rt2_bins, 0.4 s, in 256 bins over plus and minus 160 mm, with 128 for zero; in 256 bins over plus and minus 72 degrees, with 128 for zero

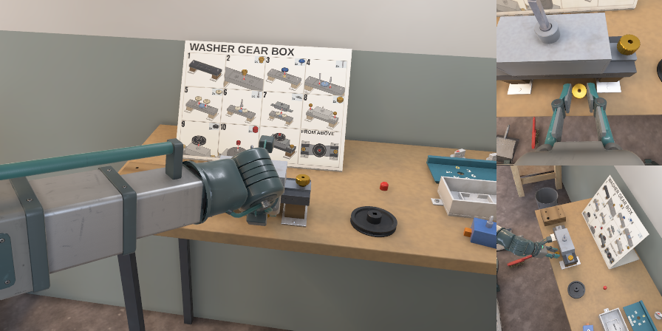R 643 -423 40, 72 1 -69, 1 -100 0, 26. Camera -53 -495 507, 87 13 -47, 16 -99 2

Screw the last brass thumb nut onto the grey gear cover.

0 128 134 185 128 128 128 255
